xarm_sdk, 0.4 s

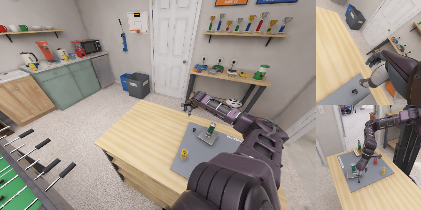R 371 -567 194, -2 -2 -100, 71 -70 0, 43, tips 12 12 104, 20 67 105, 5 67 105, -8 34 56, -18 32 50. Base. Head -42 38. Camera 114 -62 672, 58 -52 -62, -67 -74 0
arm.set_servo_cartesian([370.8, -567.2, 193.9, 180.0, 1.8, 45.4])
arm.set_gripper_position(450)
arm.move_thumb(12.1, 11.7, 104.3)
arm.move_index(20.1, 66.5, 105.0)
arm.move_middle(5.1, 67.4, 104.8)
arm.move_ring(-7.9, 34.0, 55.7)
arm.move_little(-17.5, 32.4, 50.3)
base.move(0.0, 0.0, 0.0)
head.move(-41.9, 38.2)

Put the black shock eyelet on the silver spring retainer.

arm.set_servo_cartesian([366.6, -570.1, 186.2, 180.0, 1.7, 43.7])
arm.set_gripper_position(393)
arm.move_thumb(13.1, 15.2, 104.3)
arm.move_index(20.2, 64.0, 105.0)
arm.move_middle(5.1, 65.9, 104.8)
arm.move_ring(-8.0, 34.0, 55.8)
arm.move_little(-17.3, 32.4, 50.4)
